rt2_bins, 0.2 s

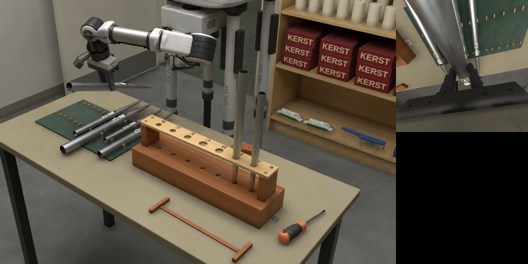R 557 -70 186, -20 0 -98, 0 -100 0, 29. Base. Camera 1604 1139 933, -68 -52 -51, -62 79 1

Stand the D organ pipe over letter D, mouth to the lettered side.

0 127 168 150 130 95 128 203 128 128 128
